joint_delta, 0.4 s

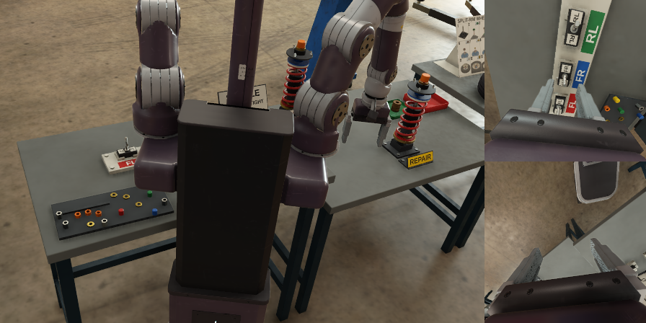R joints 40 19 17 130 0 14 -40, 269 -366 229, 0 0 -100, 0 100 0, 94. L joints 13 36 39 94 -2 12 109, 396 269 105, 0 1 -100, -86 -51 0, 44. Torso joints 885. Base. Camera -939 -15 1013, 80 -1 -60, 6 -99 9

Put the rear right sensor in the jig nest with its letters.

R500500500500501500499500 L501478494514502517497500 B500500500
